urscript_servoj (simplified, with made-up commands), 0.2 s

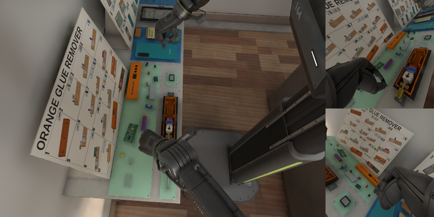R joints -15 57 -19 124 30 -41 36, 383 -233 127, 2 20 -98, 97 22 6, 0, tips 17 37 68, 14 40 105, 5 37 62, -8 34 56, -19 32 50. L joints 13 43 -54 108 30 -41 33, 389 94 56, -12 -23 -97, -89 46 1, 2, tips 13 -30 104, 13 -50 104, 5 -38 53, -9 -36 47, -18 -35 43. Torso joints 922. Base. Camera 369 298 687, 1 -45 -89, -100 -6 2
right: servoj([-0.2651, 1.0030, -0.3392, 2.1611, 0.5317, -0.7224, 0.6305])
right: rq_move(255)
right: set_thumb([0.017, 0.037, 0.068])
right: set_index([0.014, 0.040, 0.105])
right: set_middle([0.005, 0.037, 0.062])
right: set_ring([-0.008, 0.034, 0.056])
right: set_little([-0.019, 0.032, 0.050])
left: servoj([0.2251, 0.7486, -0.9486, 1.8804, 0.5226, -0.7157, 0.5673])
left: rq_move(250)
left: set_thumb([0.013, -0.030, 0.104])
left: set_index([0.013, -0.050, 0.104])
left: set_middle([0.005, -0.038, 0.053])
left: set_ring([-0.009, -0.036, 0.047])
left: set_little([-0.018, -0.035, 0.043])
set_torso([0.922])
set_base([0.000, 0.000, 0.0000])

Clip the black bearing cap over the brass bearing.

right: set_index([0.014, 0.041, 0.105])
right: set_middle([0.006, 0.036, 0.062])
left: servoj([0.0245, 0.6392, -0.8159, 1.9738, 0.1690, -0.8524, 0.8536])
left: rq_move(255)
left: set_thumb([0.014, -0.037, 0.102])
left: set_index([0.014, -0.043, 0.103])
set_base([0.000, 0.000, 0.0001])
